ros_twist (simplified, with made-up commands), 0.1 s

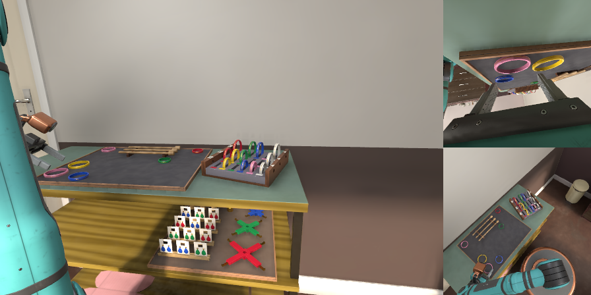R 548 185 55, -4 -79 -61, 100 -5 0, 83. Camera -340 -292 314, 95 -13 -27, -14 -99 -3

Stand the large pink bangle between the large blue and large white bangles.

twist: {linear: {x: 0.000, y: 0.000, z: 0.000}, angular: {x: 0.02, y: -0.03, z: 0.02}}
gripper: {position: 0.083}
